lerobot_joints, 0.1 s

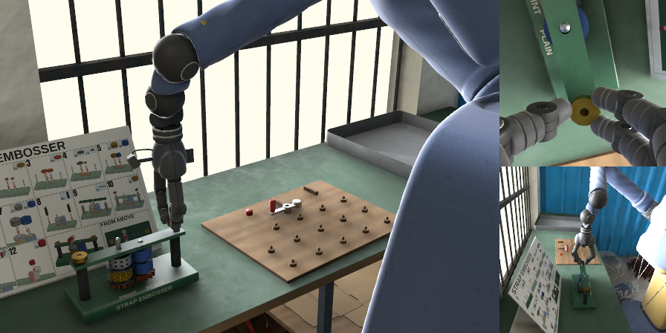R joints 122 6 -117 102 -61 27 -153, 692 119 963, -1 0 -100, 92 -38 -1, 18, tips 0 -22 177, 15 18 177, -15 19 178. Torso joints 590. Camera -291 751 1581, 70 -60 -40, -65 -76 0
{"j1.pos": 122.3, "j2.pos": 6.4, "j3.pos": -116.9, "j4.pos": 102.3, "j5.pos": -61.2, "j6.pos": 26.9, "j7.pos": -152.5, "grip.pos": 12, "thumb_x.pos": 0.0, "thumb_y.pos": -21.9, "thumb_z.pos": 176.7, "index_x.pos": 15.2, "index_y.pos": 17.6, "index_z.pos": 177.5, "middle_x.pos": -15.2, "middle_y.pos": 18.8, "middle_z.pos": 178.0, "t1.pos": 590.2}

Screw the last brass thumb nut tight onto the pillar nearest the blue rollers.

{"j1.pos": 121.8, "j2.pos": 6.6, "j3.pos": -117.1, "j4.pos": 102.8, "j5.pos": -60.6, "j6.pos": 25.8, "j7.pos": -152.7, "grip.pos": 2, "thumb_x.pos": 0.0, "thumb_y.pos": -16.9, "thumb_z.pos": 174.6, "index_x.pos": 15.2, "index_y.pos": 15.6, "index_z.pos": 176.5, "middle_x.pos": -15.2, "middle_y.pos": 13.1, "middle_z.pos": 176.4, "t1.pos": 590.3}
